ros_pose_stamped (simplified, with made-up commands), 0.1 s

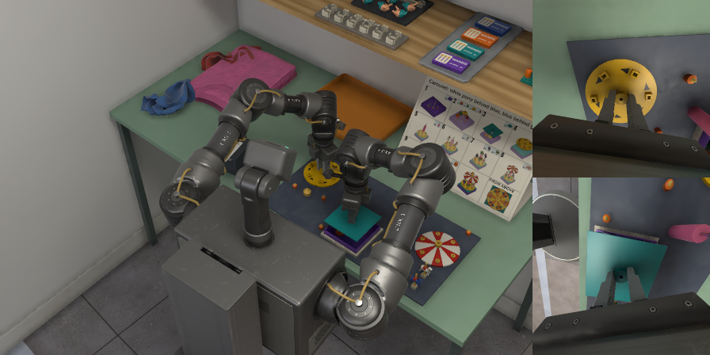R 477 11 87, -1 0 -100, 94 33 -1, 22. L 636 225 27, 0 0 -100, -35 -94 0, 20. Base. Camera -653 -635 1566, 53 46 -71, 61 -79 -5
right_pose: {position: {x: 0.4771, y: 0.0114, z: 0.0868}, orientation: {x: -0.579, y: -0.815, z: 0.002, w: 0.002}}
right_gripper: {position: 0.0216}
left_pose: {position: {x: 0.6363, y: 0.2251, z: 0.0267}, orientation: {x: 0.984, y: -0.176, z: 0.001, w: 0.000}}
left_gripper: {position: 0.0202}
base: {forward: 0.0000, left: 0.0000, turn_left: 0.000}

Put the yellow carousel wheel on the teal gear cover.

right_pose: {position: {x: 0.4773, y: 0.0115, z: 0.0767}, orientation: {x: -0.579, y: -0.815, z: 0.002, w: 0.002}}
right_gripper: {position: 0.0005}
left_pose: {position: {x: 0.6365, y: 0.2252, z: 0.0255}, orientation: {x: 0.985, y: -0.175, z: 0.001, w: 0.000}}
left_gripper: {position: 0.0124}
